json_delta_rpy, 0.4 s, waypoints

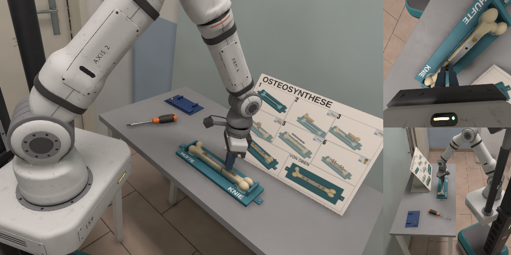R 448 280 58, 1 0 -100, -29 96 -1, 7. Base. Camera 433 -363 596, -15 82 -56, 96 26 12

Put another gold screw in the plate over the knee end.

{"arm": {"position": {"x": -2.9, "y": 2.3, "z": -2.2}, "rotation": {"roll": -0.2, "pitch": 0.2, "yaw": -0.8}, "grip": 0.00}, "base": {"forward": -0.2, "left": 0.0, "turn_left": 0.0}}
